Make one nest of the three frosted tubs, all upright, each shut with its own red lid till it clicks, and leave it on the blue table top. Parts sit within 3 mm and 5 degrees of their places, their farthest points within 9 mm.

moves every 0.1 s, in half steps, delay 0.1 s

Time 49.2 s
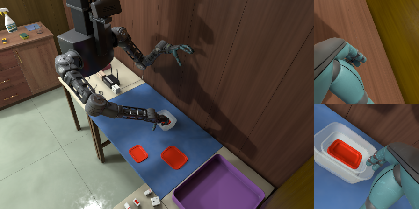C545 R524802498502600501579498561096t515488623i524606624m506606625r490540566e429715460 L558689545558538428459590514096t515512623i521394624m504394625r487393622e487760635

R440518422e440508457
R440522422e439512463
R440524424e439514470
R440526424e443518475
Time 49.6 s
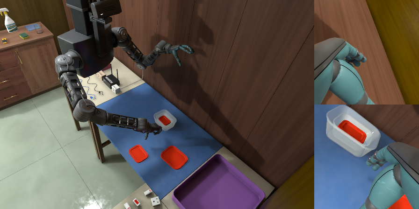C545 R511807480502600501579498561096t515488623i524606624m506606625r490540566e416717450 L558689545558538428459590514096t515512623i521394624m504394625r487393622e487760634

R440528424e444516479
R440528424e447516482
R443528427e450516487
R449526433e458514491
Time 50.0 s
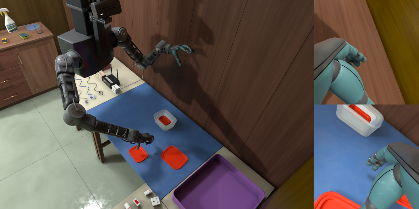C545 R498812464502600501579498561096t515488623i524606624m506606625r490540566e403720446 L558689545558538428459590514096t515512623i521394624m504394625r487393622e487760634

R460522447501500502500e470512496
R472514460e480508497
R484508480e491504498
hold
